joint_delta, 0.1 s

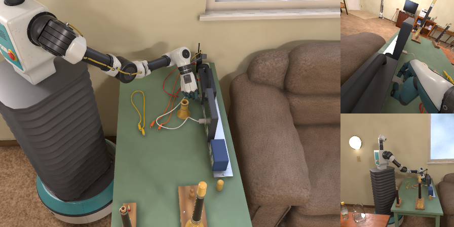R joints 37 11 42 -32 -93 139, 484 -478 800, 18 -28 -94, -75 -66 5, 7, tips 19 32 107, 18 63 109, 6 45 63, -10 43 56, -23 42 51. Torso joints 380. Base. Camera -427 -1043 1922, 51 41 -76, 64 -77 1

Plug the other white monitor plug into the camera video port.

R500500499501499501507t500494501i499506500m500500500r500500500l500500500 B500500500
